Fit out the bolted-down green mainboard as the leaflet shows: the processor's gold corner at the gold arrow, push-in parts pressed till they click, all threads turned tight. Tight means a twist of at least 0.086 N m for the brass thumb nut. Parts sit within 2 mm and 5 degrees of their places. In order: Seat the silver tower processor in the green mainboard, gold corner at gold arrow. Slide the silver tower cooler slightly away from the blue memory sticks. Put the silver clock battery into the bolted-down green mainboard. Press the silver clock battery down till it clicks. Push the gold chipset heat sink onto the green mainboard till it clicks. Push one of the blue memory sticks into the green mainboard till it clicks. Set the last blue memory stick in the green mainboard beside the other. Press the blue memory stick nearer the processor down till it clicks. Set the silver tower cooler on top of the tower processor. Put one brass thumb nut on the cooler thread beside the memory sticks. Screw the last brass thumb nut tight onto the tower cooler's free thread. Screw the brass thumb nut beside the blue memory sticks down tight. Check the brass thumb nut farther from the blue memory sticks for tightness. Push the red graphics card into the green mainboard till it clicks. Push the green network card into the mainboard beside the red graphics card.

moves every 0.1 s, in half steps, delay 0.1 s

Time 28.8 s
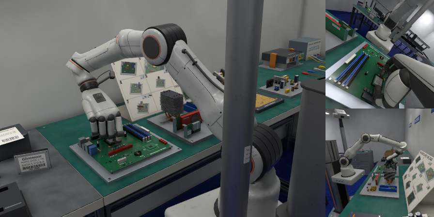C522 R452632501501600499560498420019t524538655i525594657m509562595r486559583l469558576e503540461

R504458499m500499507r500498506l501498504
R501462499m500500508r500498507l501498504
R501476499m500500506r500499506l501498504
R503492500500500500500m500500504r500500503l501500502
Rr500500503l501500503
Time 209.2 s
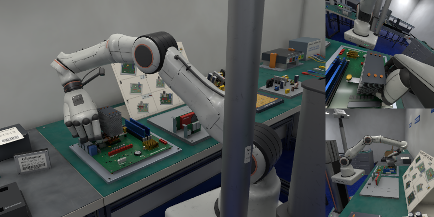C522 R443629493520598506530500405000t530555653i526580656m509564589r487561579l468559572e497545460

Rt497492500i500506499m500499505r499499502l501500502
Rt494489502i499508500m500499508r499499505l502497507
Rt493489502i499508501m500499508r500495507l502496506
Rt496494501i499503501m500500509r500497508l500499505
Rt499500501i500499501m500499508r499500505l500500504
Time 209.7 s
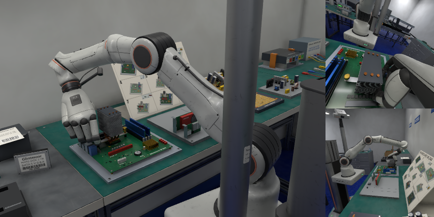C522 R442629493520598506530500404012t524542654i525590656m509562599r487557587l469556579e497546460

Rt500503500r499501505l500501504
Ri500499500r500500503
Rm500500501r500500503l501500502
Rr500499502
Rl501499501
Rl500499501
hold
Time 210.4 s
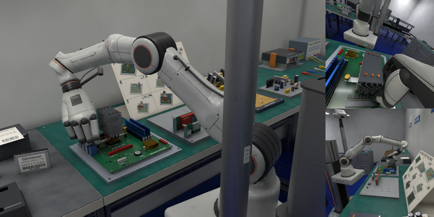C522 R442629493520598506530500404008t524545654i525588656m509561605r486557594l469556584e497546460

hold
R501480499l501500501
R501460499
R504438499
R504426499501500501500
R504414499504502504500
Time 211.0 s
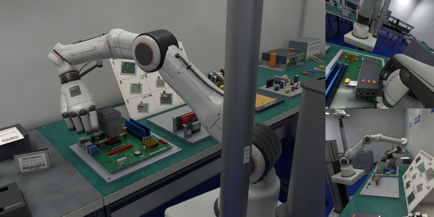C522 R442619493519598506530500405008t524545654i525588656m509561605r486557594l470555585e498544459

R508410500505502506500
R531418510505502506500
R554438518504502504500
R575462529501500499500
R586484535
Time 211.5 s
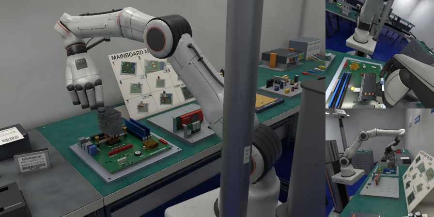C522 R449598496513599510528506404008t524545654i525588656m509561605r486557594l470555585e506534456

R589496538497500494500
R586498535497500494500
R578512532496500493500
R563530527492498491500
R539544516
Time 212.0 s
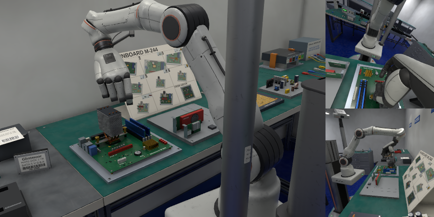C522 R472600506517598507529502404008t524545654i525588656m509561605r486557594l470556585e517528458

R520546507
R507528499
hold
hold
hold
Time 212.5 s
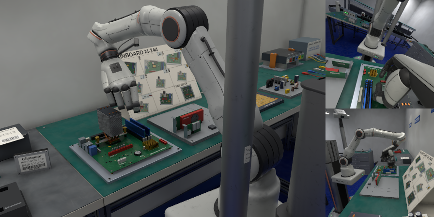C522 R474606507519598506530500405008t524545654i525588656m509561605r486557594l470556585e517529459

Ri500500501
Rt500495506i499505507m499500507
Rt500480518i499524519m498507532
Rt500458522i502544520m498539561
Rt499452514i505548511m499571561
Rt498462503i507528502m500570536
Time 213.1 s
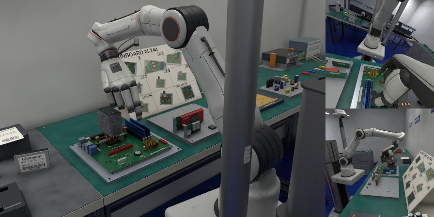C522 R474606507519598506530500405091t524504678i526635679m507599668r486557594l470556585e517529459

Ri507514498m502548510
Rt498492498m502523500
Rt499497499
hold
hold
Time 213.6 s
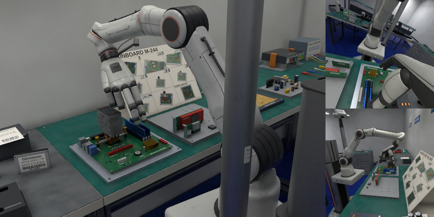C522 R474606507519598506530500405136t521485675i533648677m509649678r486557594l470556585e517529459

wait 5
R511498503t500508501i500494501m500497500
R518498505500498500500t500513501i500488501m500491500
R524496508500496500500t500516501i500485501m500488500
R527496508499494501500t500513500i500488500m500488500
R529498511499494501500t500513500i500488500m500488500
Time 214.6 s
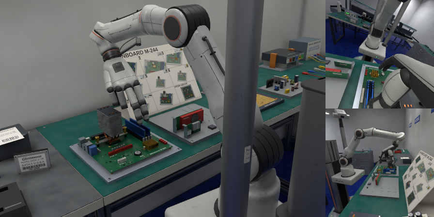C522 R478606509519598506532500405115t522500677i533634678m509639678r486557594l470556585e519528458

R529498511500494500500t500514500i500489500m500488500
R532496511500492500500t500515500i500488500m500488500
R536496513500492500500t500512500i500488500m500488500
R540496515500492500500t500510500i500488500m500488500
R539496513500492500500t500509500i500488500m500488500
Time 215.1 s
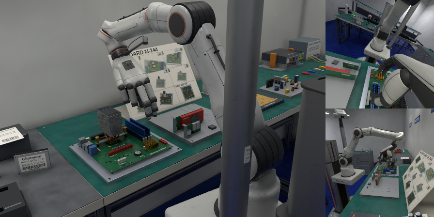C522 R486606513517598507538500408075t522521676i533615678m509619678r486557594l470556585e522526458

R540496515500492500500t500508500i500488500m500488500
R540496515499492499500t500508500i500488500m500488500
R538496514499492499500t500508500i500488500m500488500
R538496514500492500500t500509500i500489500m500488500
R539496513500492500500t500509500i500494500m500488500
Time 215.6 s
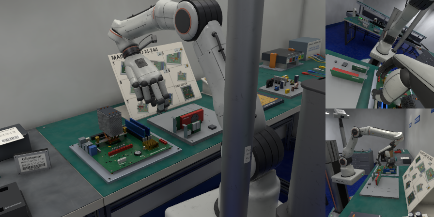C522 R496605517516598508546500411043t522533677i533595678m509600678r486557594l470556585e526524457

R539496513500492500500t500508500i500496500m500495500
R538496514501492499500t500503500m500496500
R540496515501492499500t500499500m500499500
R539496513500492500500t500506499i500496499m500495499r500500499l500500499
R539496513500492500500t500502500i501500500m500499500r500501500l501500500
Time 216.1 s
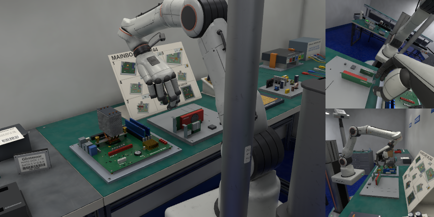C522 R506604521515598509552500415028t522541677i533589678m509590678r486557594l470556585e530522456

R539496513500492500500t500506499i500498499m500497499r500500499l500500499
R538496514500492500500t500499500i500502500m500502500r500500501l500500501
R536500513500494500500
R532504511500494500500
R528510510500494500500
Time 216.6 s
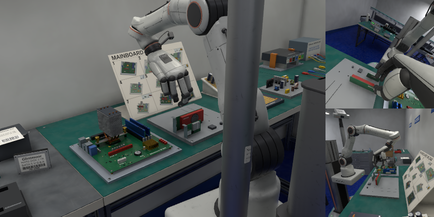C522 R516604526513599510558500419024t522544676i533589678m509590677r486557594l470556585e534521455

R524514508501494499500
R518516505501496499500
R513518502
R508520500500498500500
R506518500
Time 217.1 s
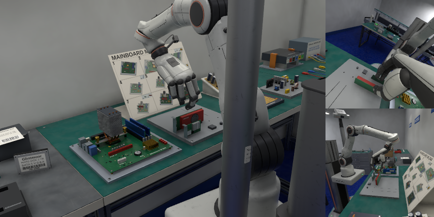C522 R521609528513599510561500421025t522543676i533589678m509590677r486557594l470556585e535521456

R504516499
R501516499
R501514499
R501510499
hold
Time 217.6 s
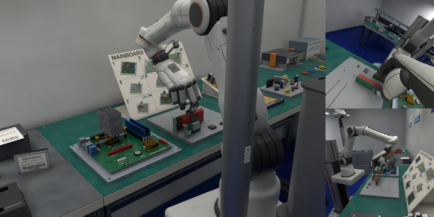C522 R521614528513599511562500421025t522543676i533589678m509590677r486557594l470556585e534521457

hold
hold
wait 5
R500500497
hold
R501498499
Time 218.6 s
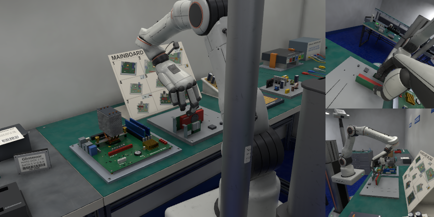C522 R521614528513599511562500421025t522543676i533589678m509590678r486557594l470556585e534521457

hold
R501500499
R501512499
R501522499
R501524499
R501518499
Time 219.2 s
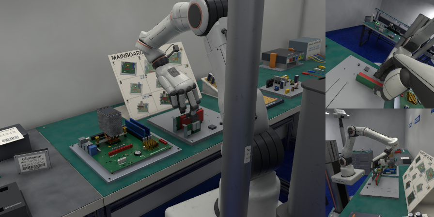C522 R521618528513599511562500421025t522543676i533589678m509590677r486557594l470556585e534522457

R501514499
R501508499
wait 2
Rt500502500i500498500m500498500
R501500499t500504500i500496500m500496500
hold
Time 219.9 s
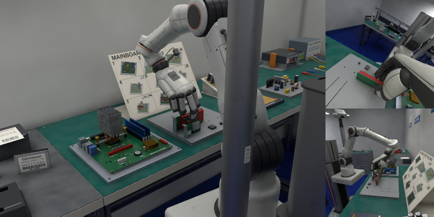C522 R521620528513599511562500421023t522544676i534588678m509589678r486557594l470556585e533522458

Rt500503500i500496500m500496500
Rt500503500i500496500m500496500
Ri500496500m500496500
Rt499503500i500501500m500496500
Rt500504499i500498499m500499499r500500499l500500499
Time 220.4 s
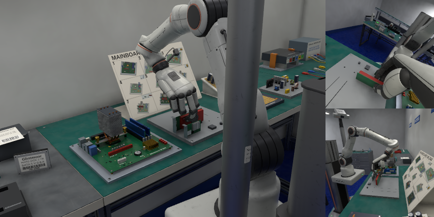C522 R521621528513599511562500421014t522548677i534583678m509583678r486557594l470556585e533522458

Rt501514496i499493498m500495497r500500496l501500496
Rt502523492i498488496m499490495
Rt502525491i497488496m499488495r500500496l501501496
Rt502525491i497487496m499487495r500500496l501501496
Rr500500496
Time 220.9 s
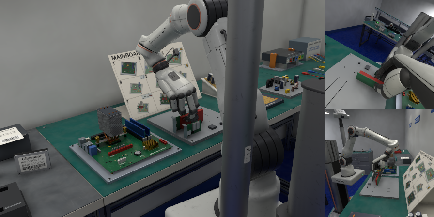C522 R521621528513599511562500421010t521551676i533582678m508583677r486557589l470556580e533522458

Rr500501496l501501497
R501498499t503525491r500501496l500501497
R501494499
R500474497r500501496l500501497
R495452494
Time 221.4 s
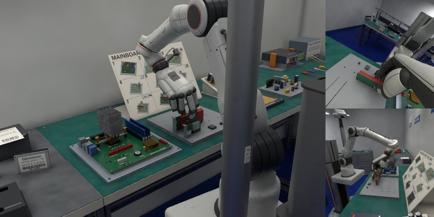C522 R521620528513599510562500421010t521551676i533582678m508582678r486557584l470558576e533522458

R478440482r499501497l500501497
R460440466
R441456451i498487495r499502499l500501499
R430474445
R425484439
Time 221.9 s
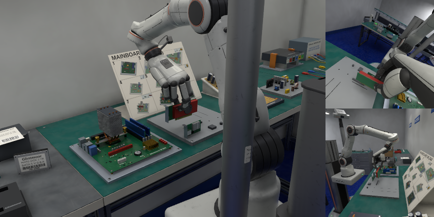C522 R511606520513599511562500421010t521551676i533582678m508582678r486559580l469559572e532519451

R425484439r500502499
R426482440
R425482439
R428484439
R426484440
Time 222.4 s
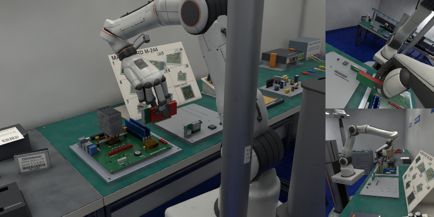C522 R490602503514598511562500421010t521551676i533582678m508582678r486561579l469560572e527519446

R426482440
R428484442
R426484440
R426488440
R433508445
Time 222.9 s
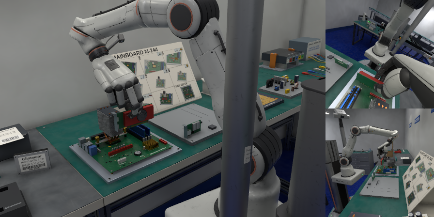C522 R470598487514598511562500421010t521551676i533582678m508582678r486561579l469560572e518521443

R444530454
R464546470
R485552487500500503500
R496548496
R501536499
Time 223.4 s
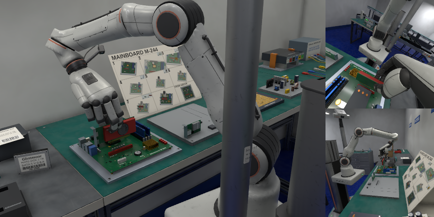C522 R458609478515598511562500421010t521551676i533582678m508582678r486561579l469560572e512525443

R503518500
hold
hold
hold
hold
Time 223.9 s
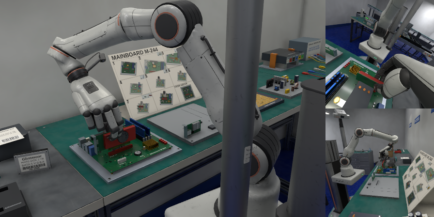C522 R458612478513599511562500421010t521551676i533582678m508582678r486561579l469560572e512525443

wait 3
R503502500500500497500
R503508500499500496500
R501512499
R501510499501500499500
R503508500
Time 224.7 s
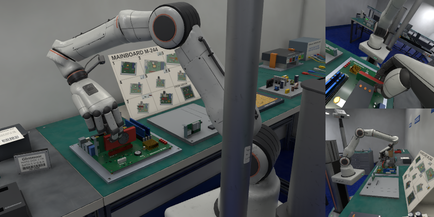C522 R458615478516598510562498421010t521551676i533582678m508582678r486561579l469560572e510526444

R503508500
R503504500
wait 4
R503504500t504536484i497481492m499483491
R503508500t505542480i496478491m499480489
R503512500t506544479i496477490m499479489
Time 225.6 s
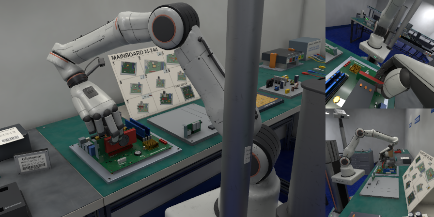C522 R458616478516598511562499421009t521551676i533581678m508582677r486561579l469560572e510526444

R503516500
R503518500
R503522500
R504524502
R503528503
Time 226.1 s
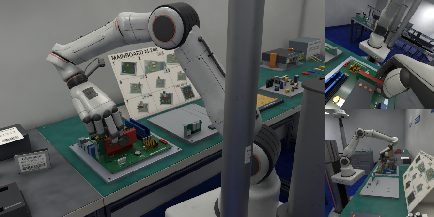C522 R458617477516598511562499421009t522552676i533582678m508582677r486561579l469560572e510526444

hold
hold
R503510500t504534486i497482493m500484492
R503494500t501512496i499494498m500494498
R503494500t500500499i500501500m499500500
R503494500t500499500m499501500
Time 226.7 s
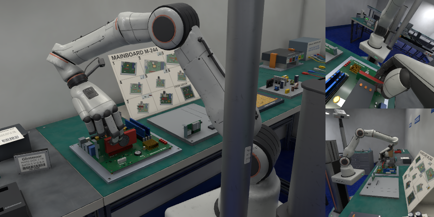C522 R458616478516598511562499422011t522551676i534582678m508582678r486561579l469560572e510527444

Rt500499500i500502500m500502500
R501496499500500500500t500499500i500502500
Rt500496500i500505500m500504500r500499502l500499502
R503498500t500495500m500505500l500500504
R503494500t500498501i500501500m501501500r500497508l501497507
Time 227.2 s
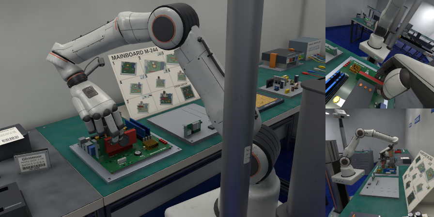C522 R458616478516598511562498421019t522546676i534587678m508587678r486560581l469559573e510526444

R504472502m501499500r500498505l502496506
R510448502l501498506
R529432511499500501500t500501500r500498505l501499505
R551434523497500503500l500500503
R573458539497500506500r500498504l501500502
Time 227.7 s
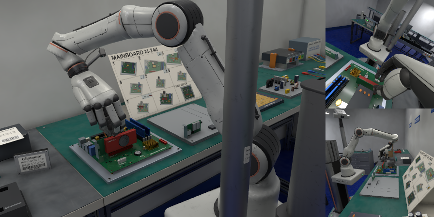C522 R462604480515598510562499422020t522545677i534587678m509587678r486557589l470555583e516522443

R589486546496500504500r500500503
R597502550496500504500r500501502
R600508550497500503500r500501502l500500501
R600508550497500503500
R598508548496500504500
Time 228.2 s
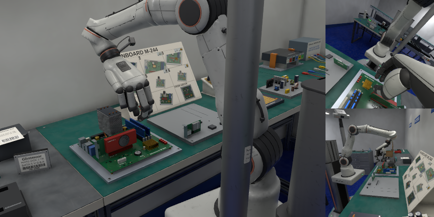C522 R485602493509599506562500422020t522546677i534587678m509587678r486557593l470556585e530517442

R598508548496500504500
R600508550497500503500
R597508550497500503500
R597508550497500503500
R596512548498500504500
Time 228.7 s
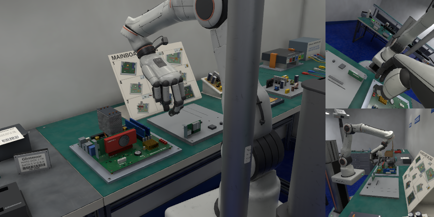C522 R511604506503600502562500422020t522546677i534587678m509587678r486557594l470556585e539515444

R590518545498500504500
R568532533499500501500
R546546523497500500500
R524548511
R508540503501500499500
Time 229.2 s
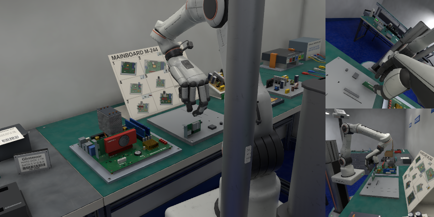C522 R528612516499600499562500422020t522546677i534587678m509587678r486557594l470556585e542516449

R501522499
hold
hold
hold
hold
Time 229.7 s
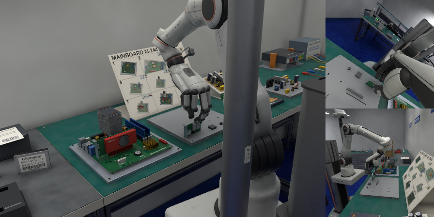C522 R529617516500600500562500422020t522546677i534587678m509587678r486557594l470556585e541517449

R501512499
R501524499
R501526499
R501520499
R501514499
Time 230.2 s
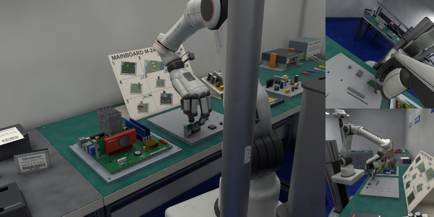C522 R529621516500600500562500421020t522546677i534587678m509587678r486557594l470556585e541517451

R501508499
hold
hold
hold
Rt500505500i500495500m500496500
hold
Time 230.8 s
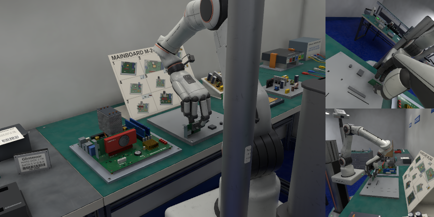C522 R529623516500600500562500422018t522547677i534586678m509586678r486557594l470556585e541518451

Rt500505500i500495500m500495500
Rt500505500i500495500m500495500
Rt500505500i500495500m500495500
Rt499500500i500494500m500499500
Rt500507498i499497499m500498499r500501499l500500499
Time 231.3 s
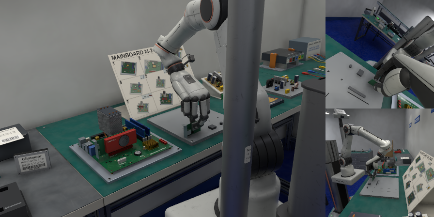C522 R529623516500600500562500421007t522551677i534579679m509580678r486557594l470556585e541518451

Rt501514495i498495497m500495497r500500496l501500496
Rt502521493i498493496m499492496r500500496
Rt502519493i498492496r500500496l501501496
Ri498490497m499491496r500500496l501501496
Rr500500496
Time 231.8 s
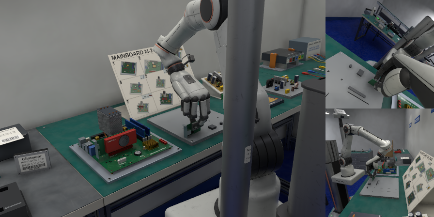C522 R529623516500600500562500422004t522554676i534580678m508580678r486557588l470557579e541518451

Rr500501496l500501497
Rt502518494r499501496l500501497
hold
R500486497r499501496l500501497
R499460496
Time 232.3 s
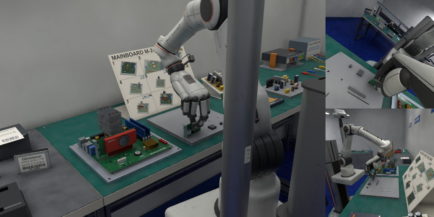C522 R529622516500600500562500422004t522554676i534579678m508579678r486558582l469558575e541517451

R484442485
R462442467r500502499l500501498
R440454452
R426474440
R422488436r500502499
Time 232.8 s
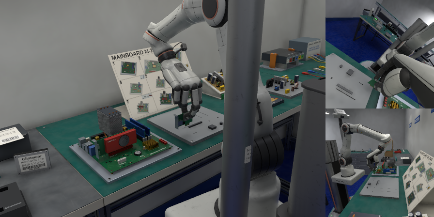C522 R517610506500600501562500422004t521554676i534579678m508579678r486560580l469560572e540515443

R419490436
R418490434
R418490431
R419488433
R418488434
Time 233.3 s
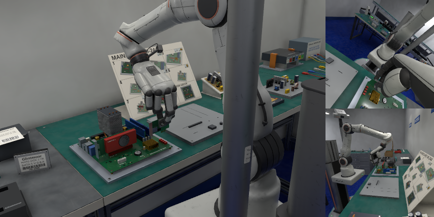C522 R497607490501600501562500422004t521554676i534579678m508579678r486561579l469560572e537514438

R421490437
R419490436
R421492434
R423494437
R436508448
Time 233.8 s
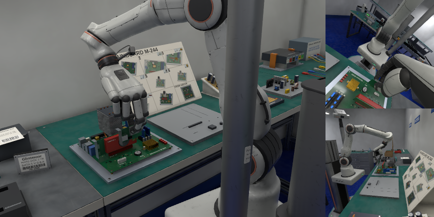C522 R473605471501600501562500422004t521554676i534579678m508579678r486561579l469560572e529515436

R456534464
R477548481
R492546491
R501530499
hold
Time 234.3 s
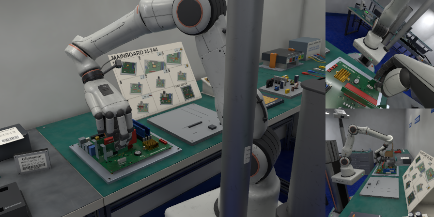C522 R466615465501600500562500422004t521554676i534579678m508579678r486561579l469560572e524517437

R503502503
hold
hold
R501498499501500501500
hold
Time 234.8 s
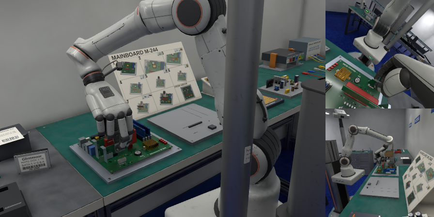C522 R466615465500600500562500422004t521554676i534579678m508579678r486561579l469560572e524517437

hold
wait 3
R506498500
hold
R504498502
hold
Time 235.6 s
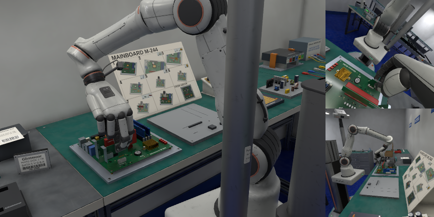C522 R466615465500600501562501422004t521554676i534579678m508579678r486561579l469560572e525517437

hold
R503504500497500500500
R503508500494502500500
R501512501
R503510500499500499500
R503510500
